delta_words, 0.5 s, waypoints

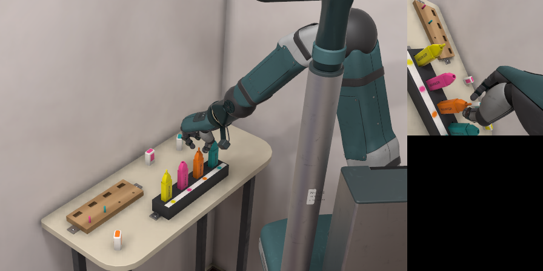R 19 955 1364, 10 94 31, -92 -4 40, 9, tips 15 29 124, 15 64 125, 6 43 72. Base. Camera 1083, 2 56 83, 100 -3 0

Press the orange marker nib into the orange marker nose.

R left 7 up 15 away 9 tipnear 15 cw 14 tipright 1 open 1t500499500i500500500m500500502 B500500500
